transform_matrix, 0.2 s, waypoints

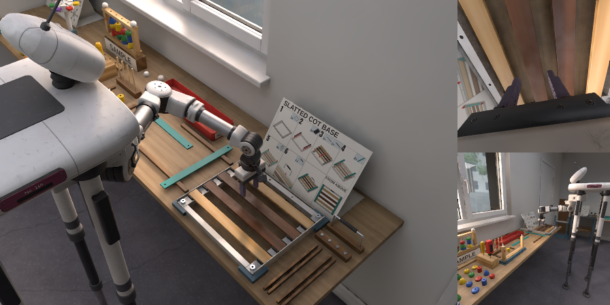R 684 -114 74, 1 0 -100, -100 2 -1, 54. Base. Camera -141 -897 1310, 50 54 -68, 74 -68 0
matrix: -0.020 -1.000 0.010 0.684 -1.000 0.020 -0.004 -0.114 0.003 -0.010 -1.000 0.074; gripper: 0.054
base: 0.000 0.000 0.000

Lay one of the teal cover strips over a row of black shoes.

matrix: -0.020 -1.000 0.007 0.688 -1.000 0.020 -0.003 -0.053 0.003 -0.007 -1.000 0.078; gripper: 0.046
